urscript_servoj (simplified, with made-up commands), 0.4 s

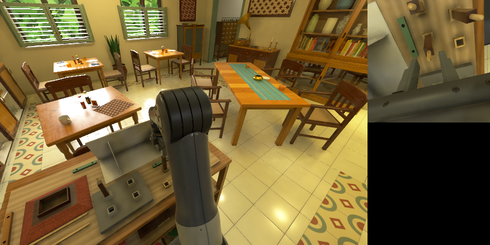R joints 15 29 87 0 64 75, 483 -114 169, 0 1 -100, -100 1 0, 36. Torso joints 498. Base. Camera 11 101 719, 65 -48 -59, -59 -80 0
servoj([0.2670, 0.5037, 1.5196, 0.0054, 1.1234, 1.3155])
rq_move(172)
set_torso([0.498])
set_base([0.000, 0.000, 0.0000])

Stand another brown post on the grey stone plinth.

servoj([0.2691, 0.5702, 1.5702, 0.0058, 1.0063, 1.3128])
